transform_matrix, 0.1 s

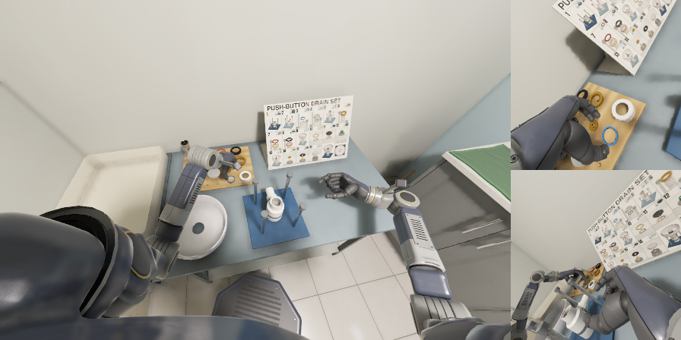R 477 -149 151, -42 90 -14, 90 43 0, 28, tips 15 17 124, 15 76 125, 7 44 74, -10 40 66, -22 39 59. L 526 232 71, 0 -1 -100, -100 7 0, 50, tips 15 -14 125, 24 -79 126, 7 -80 125, -10 -40 66, -21 -39 60. Base. Head 13 52. Camera 107 17 664, 60 14 -79, 23 -97 0
right matrix: -0.059 0.904 -0.423 0.477 0.126 0.427 0.895 -0.149 0.990 0.000 -0.140 0.151; gripper: 0.028; thumb: 0.015 0.017 0.124; index: 0.015 0.076 0.125; middle: 0.007 0.044 0.074; ring: -0.010 0.040 0.066; little: -0.022 0.039 0.059
left matrix: -0.072 -0.997 -0.003 0.526 -0.997 0.073 -0.005 0.232 0.006 0.003 -1.000 0.071; gripper: 0.050; thumb: 0.015 -0.014 0.125; index: 0.024 -0.079 0.126; middle: 0.007 -0.080 0.125; ring: -0.010 -0.040 0.066; little: -0.021 -0.039 0.060
base: 0.000 0.000 0.000
head: 0.230 0.901

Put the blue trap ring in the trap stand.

right matrix: -0.059 0.904 -0.423 0.477 0.126 0.427 0.895 -0.150 0.990 0.000 -0.140 0.150; gripper: 0.027; thumb: 0.015 0.017 0.125
left matrix: -0.072 -0.997 0.000 0.526 -0.997 0.072 -0.004 0.231 0.004 -0.001 -1.000 0.059; gripper: 0.051; ring: -0.010 -0.041 0.065
